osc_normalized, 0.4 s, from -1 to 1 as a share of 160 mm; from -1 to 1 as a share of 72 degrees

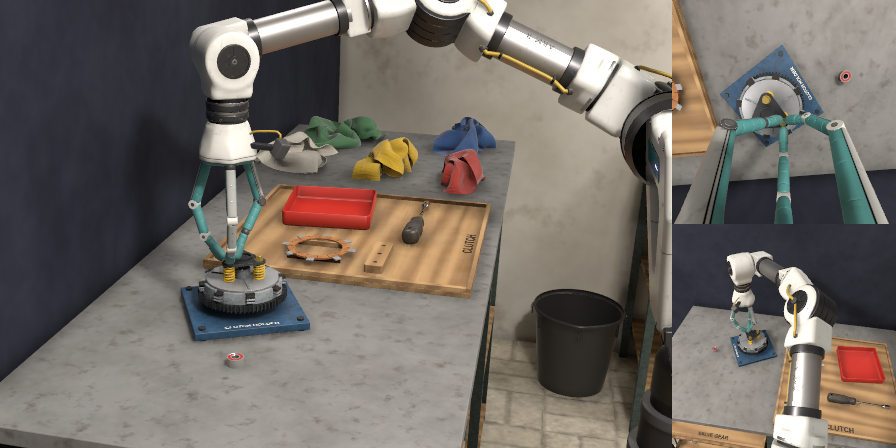R 675 30 105, 0 0 -100, 60 80 0, 7, tips 0 -9 200, 7 4 200, -12 6 200. Base. Camera 274 1241 609, 18 -92 -34, -98 -20 2

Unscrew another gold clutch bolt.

[0.002, -0.004, 0.003, 0.004, 0.000, 0.694, 1.00, 0.000, 0.019, -0.022, -0.064, -0.035, -0.027, 0.074, -0.038, -0.025, 0.000, 0.000, 0.000]
